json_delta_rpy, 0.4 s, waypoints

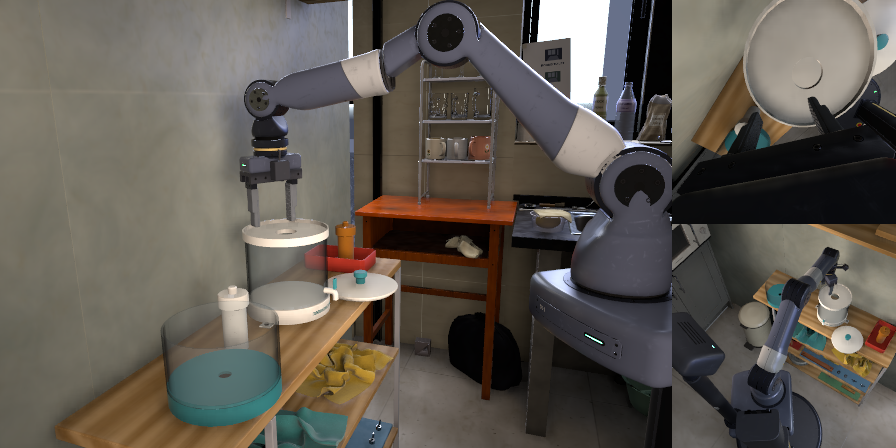R 579 -322 211, 0 0 -100, -93 -37 0, 68. Camera 700 650 424, -24 -94 -23, -97 25 -2

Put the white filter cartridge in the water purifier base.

{"arm": {"position": {"x": 70.7, "y": 90.8, "z": -6.4}, "rotation": {"roll": 0.4, "pitch": -0.2, "yaw": 7.0}}}
